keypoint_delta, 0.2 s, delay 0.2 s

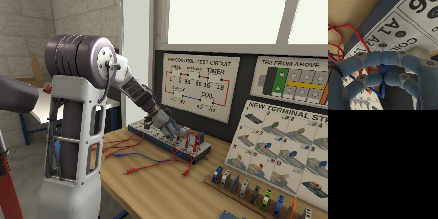R 75 365 705, 68 74 0, 2 -1 100, 0, tips 18 -6 130, 18 3 130, -18 9 131, -18 -9 131. Base. Camera 1246, 2 32 95, 100 -5 0

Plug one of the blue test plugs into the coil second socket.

R501518500499501500499501500t500519485i500472476m500471476r500529475 B500500500
